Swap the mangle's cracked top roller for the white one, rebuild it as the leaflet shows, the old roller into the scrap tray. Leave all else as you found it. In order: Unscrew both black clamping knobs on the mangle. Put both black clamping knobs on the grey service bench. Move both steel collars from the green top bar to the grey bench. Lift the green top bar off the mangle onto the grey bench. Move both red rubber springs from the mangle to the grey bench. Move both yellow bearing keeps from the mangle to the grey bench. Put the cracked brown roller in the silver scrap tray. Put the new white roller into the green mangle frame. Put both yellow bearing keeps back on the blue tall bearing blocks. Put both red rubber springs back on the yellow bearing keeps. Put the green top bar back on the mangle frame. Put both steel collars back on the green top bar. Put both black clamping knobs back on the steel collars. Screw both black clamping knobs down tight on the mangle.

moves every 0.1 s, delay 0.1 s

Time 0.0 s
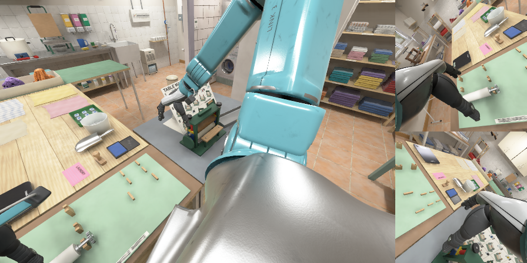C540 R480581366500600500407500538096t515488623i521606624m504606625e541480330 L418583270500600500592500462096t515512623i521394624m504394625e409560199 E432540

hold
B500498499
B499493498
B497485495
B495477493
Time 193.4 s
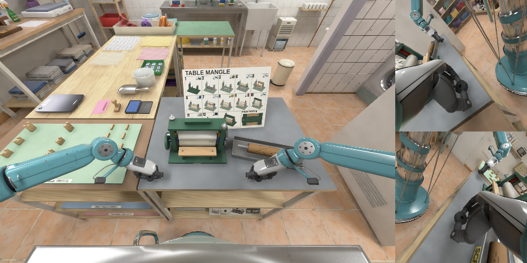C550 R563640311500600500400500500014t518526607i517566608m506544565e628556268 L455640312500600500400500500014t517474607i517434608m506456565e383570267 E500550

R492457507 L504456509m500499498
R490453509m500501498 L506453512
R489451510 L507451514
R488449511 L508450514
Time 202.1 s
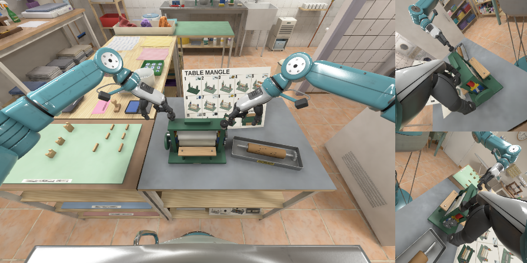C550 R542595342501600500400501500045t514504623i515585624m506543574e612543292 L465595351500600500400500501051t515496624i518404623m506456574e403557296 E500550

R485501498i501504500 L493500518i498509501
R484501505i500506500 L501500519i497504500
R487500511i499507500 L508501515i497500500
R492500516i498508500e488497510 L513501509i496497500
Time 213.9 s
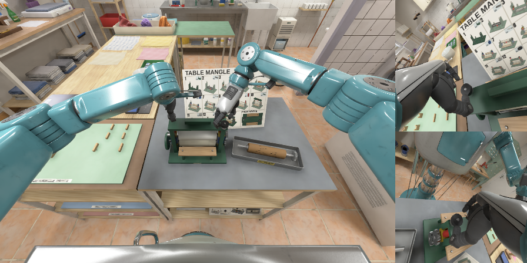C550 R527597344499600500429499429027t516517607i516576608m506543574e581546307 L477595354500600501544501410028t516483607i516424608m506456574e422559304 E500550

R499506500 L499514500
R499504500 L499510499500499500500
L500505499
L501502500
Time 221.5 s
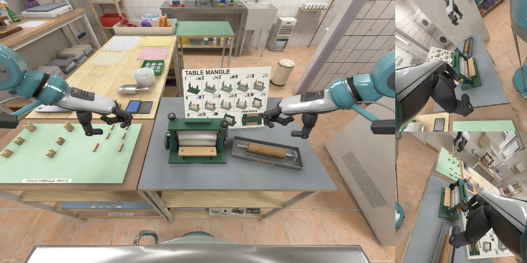C550 R562577317500600500411500546028t516517607i516576608m506544574e635537258 L443576317499600500409499460027t516482606i516424608m506457574e372543261 E500550

R501500499500498499500 L499500499
hold
hold
hold
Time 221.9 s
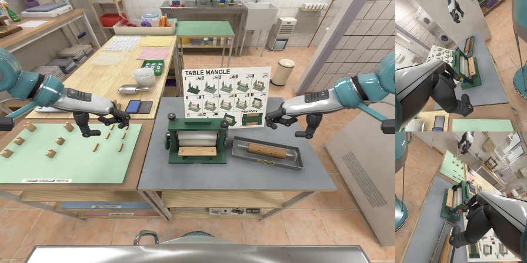C550 R562577316501600500410501543028t516517607i516576608m506544574e635537258 L443576317499600500409499459027t516482606i516424608m506457574e371543260 E500550

hold
hold
hold
hold
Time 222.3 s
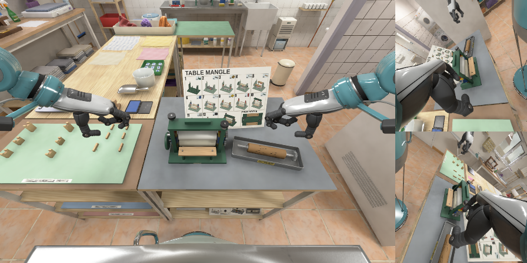C550 R562577316501600500410501543028t516517607i516576608m506544574e635537258 L443576317499600499409499459027t516482606i516424608m506457574e371543260 E500550

hold
hold
hold
hold
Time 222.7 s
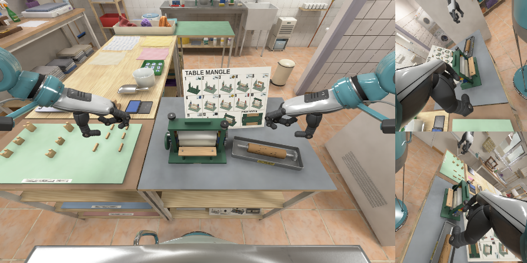C550 R562577316501600500410501543028t516517607i516576608m506544574e634537258 L443576317499600500409499459027t516482606i516424608m506457574e371543260 E500550

done
